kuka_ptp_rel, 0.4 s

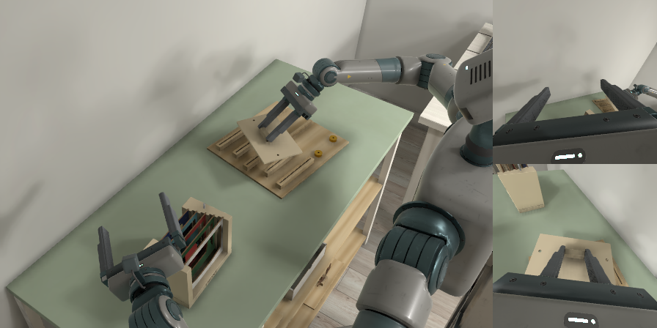R joints 56 58 -62 108 -95 48 -17, 648 -215 140, 39 61 -69, 84 -54 1, 49. L joints -12 68 34 116 -63 41 -10, 569 436 408, 77 -63 -11, -54 -74 41, 128. Torso joints 721. Base. Camera 32 896 1223, 38 -61 -70, -83 -55 4

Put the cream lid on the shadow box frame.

R: PTP_REL {A1 1.18, A2 -9.25, A3 0.18, A4 11.12, A5 -24.04, A6 10.97, A7 32.65}
R: GRIP(39.1)
